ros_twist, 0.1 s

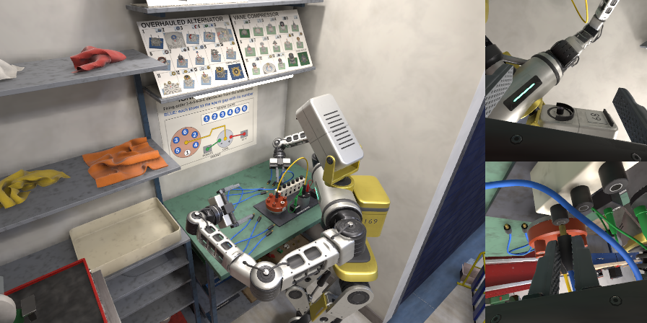R 210 -425 119, -1 76 -66, -100 -1 1, 14. L 388 37 344, -69 -71 -13, 41 -53 74, 110. Base. Camera 342 911 1043, 4 -86 -52, -100 -5 -1

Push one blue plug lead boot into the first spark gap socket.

right_twist: {linear: {x: -0.004, y: -0.004, z: -0.023}, angular: {x: 0.00, y: 0.00, z: 0.00}}
right_gripper: {position: 0.000}
left_twist: {linear: {x: 0.000, y: 0.000, z: 0.000}, angular: {x: 0.00, y: 0.00, z: 0.00}}
left_gripper: {position: 0.110}
cmd_vel: {linear: {x: 0.000, y: 0.000}, angular: {z: 0.00}}
